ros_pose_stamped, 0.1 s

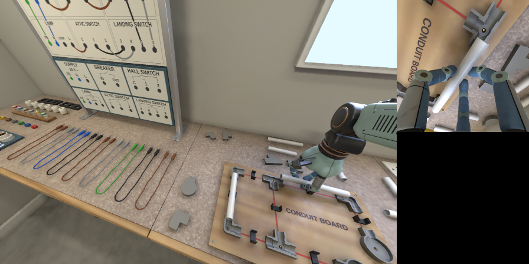R 381 -93 58, 0 0 -100, 99 -15 0, 21, tips 0 -21 146, 15 10 145, -14 10 145. Base. Camera 87 224 483, 75 12 -65, 16 -99 0
pose: {position: {x: 0.3814, y: -0.0930, z: 0.0584}, orientation: {x: -0.757, y: -0.653, z: 0.000, w: 0.000}}
gripper: {position: 0.0212}
thumb: {thumb_x: 0.0000, thumb_y: -0.0211, thumb_z: 0.1465}
index: {index_x: 0.0145, index_y: 0.0100, index_z: 0.1447}
middle: {middle_x: -0.0137, middle_y: 0.0101, middle_z: 0.1445}
base: {forward: 0.0000, left: 0.0000, turn_left: 0.000}

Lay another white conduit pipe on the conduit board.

pose: {position: {x: 0.3798, y: -0.0977, z: 0.0593}, orientation: {x: -0.757, y: -0.653, z: 0.004, w: -0.001}}
gripper: {position: 0.0066}
thumb: {thumb_x: 0.0000, thumb_y: -0.0126, thumb_z: 0.1434}
index: {index_x: 0.0113, index_y: 0.0044, index_z: 0.1426}
middle: {middle_x: -0.0106, middle_y: 0.0051, middle_z: 0.1425}
base: {forward: -0.0001, left: 0.0000, turn_left: 0.000}
